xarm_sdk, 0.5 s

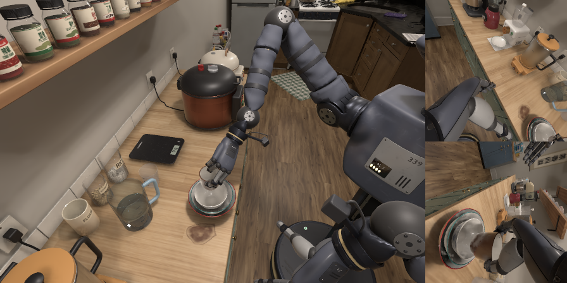R 505 -330 150, 51 -38 -77, 60 80 0, 62, tips 15 8 124, 24 84 125, 6 85 125, -10 42 56, -22 42 51. L 559 -13 263, 8 -74 -67, -80 -45 40, 96, tips 15 12 123, 21 -106 124, 4 -106 125, -13 -107 122, -28 -104 102. Camera 738 80 723, -38 -64 -67, -84 54 -3
right.set_servo_cartesian([505.1, -329.7, 150.4, -179.9, 39.6, 143.1])
right.set_gripper_position(547)
right.move_thumb(15.4, 7.7, 124.5)
right.move_index(23.7, 84.1, 125.2)
right.move_middle(6.5, 84.8, 125.1)
right.move_ring(-10.4, 42.5, 56.0)
right.move_little(-22.1, 41.9, 50.9)
left.set_servo_cartesian([558.7, -12.6, 263.1, 148.9, -38.5, -40.1])
left.set_gripper_position(850)
left.move_thumb(15.0, 12.0, 123.1)
left.move_index(21.1, -105.6, 124.2)
left.move_middle(3.9, -106.2, 125.3)
left.move_ring(-12.6, -106.9, 121.5)
left.move_little(-28.2, -104.4, 102.2)

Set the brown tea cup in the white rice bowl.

right.set_servo_cartesian([507.6, -324.7, 147.5, -180.3, 39.8, 143.8])
right.set_gripper_position(419)
right.move_thumb(16.1, 28.7, 122.4)
right.move_index(22.8, 74.0, 124.3)
right.move_middle(6.3, 74.1, 123.2)
right.move_ring(-10.6, 42.7, 55.8)
right.move_little(-21.4, 41.1, 51.6)
left.set_servo_cartesian([558.2, -12.8, 263.3, 148.9, -38.5, -40.1])
